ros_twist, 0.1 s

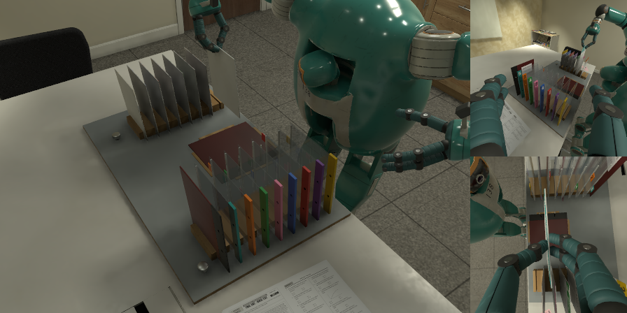R 315 -250 357, 3 45 -89, 99 -13 -3, 0, tips 0 -7 144, 12 6 146, -12 6 146. L 328 334 403, 40 -87 -27, -89 -44 9, 126, tips 0 75 145, 12 -74 147, -12 -74 147. Base. Camera 992 633 947, -48 -57 -67, -76 65 0

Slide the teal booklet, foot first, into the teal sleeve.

right_twist: {linear: {x: 0.162, y: 0.124, z: 0.102}, angular: {x: -0.03, y: -0.02, z: 0.02}}
right_gripper: {position: 0.000}
right_thumb: {thumb_x: 0.000, thumb_y: 0.000, thumb_z: 0.000}
right_index: {index_x: 0.000, index_y: 0.000, index_z: 0.000}
right_middle: {middle_x: 0.000, middle_y: 0.000, middle_z: 0.000}
left_twist: {linear: {x: 0.000, y: 0.000, z: 0.000}, angular: {x: 0.00, y: 0.00, z: 0.00}}
left_gripper: {position: 0.126}
left_thumb: {thumb_x: 0.000, thumb_y: 0.000, thumb_z: 0.000}
left_index: {index_x: 0.000, index_y: 0.000, index_z: 0.000}
left_middle: {middle_x: 0.000, middle_y: 0.000, middle_z: 0.000}
cmd_vel: {linear: {x: 0.000, y: 0.000}, angular: {z: 0.00}}
